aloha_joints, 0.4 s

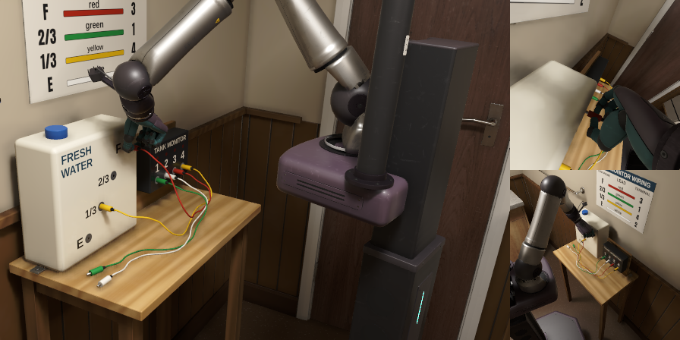R joints -32 41 22 97 122 -71 -16, 474 264 1019, 29 9 -95, 28 -96 0, 0, tips 19 36 105, 18 57 108, 6 45 62, -10 43 56, -22 42 51. Torso joints 776. Base. Camera -422 996 1420, 56 -75 -35, -78 -62 8
[-0.561, 0.717, 0.386, 1.685, 2.123, -1.233, -0.277, 0.00, 0.019, 0.036, 0.105, 0.018, 0.057, 0.108, 0.006, 0.045, 0.062, -0.010, 0.043, 0.056, -0.022, 0.042, 0.051, 0.776, 0.000, 0.000, 0.000]

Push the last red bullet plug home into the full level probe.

[-0.558, 0.745, 0.382, 1.630, 2.119, -1.244, -0.306, 0.00, 0.023, 0.063, 0.086, 0.024, 0.032, 0.088, 0.006, 0.045, 0.062, -0.010, 0.043, 0.055, -0.021, 0.042, 0.051, 0.776, 0.000, 0.000, 0.000]
